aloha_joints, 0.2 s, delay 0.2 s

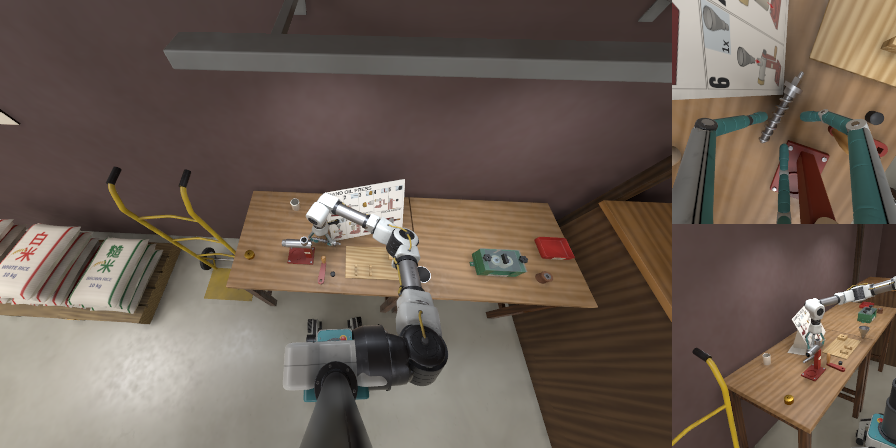R joints 66 14 -79 73 -119 88 75, 557 40 76, 7 -4 -100, -95 29 -8, 58, tips 0 -35 200, 30 17 200, -31 18 200. Torso joints 458. Base. Camera 46 -7 1165, 48 -2 -88, -4 -100 0
[1.157, 0.244, -1.374, 1.281, -2.075, 1.533, 1.301, 0.33, 0.000, -0.035, 0.200, 0.030, 0.017, 0.200, -0.031, 0.018, 0.200, 0.458, 0.000, 0.000, 0.000]

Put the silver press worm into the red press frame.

[1.123, 0.242, -1.386, 1.248, -2.100, 1.477, 1.285, 0.33, 0.000, -0.035, 0.200, 0.030, 0.017, 0.200, -0.030, 0.018, 0.200, 0.458, 0.000, 0.000, 0.000]
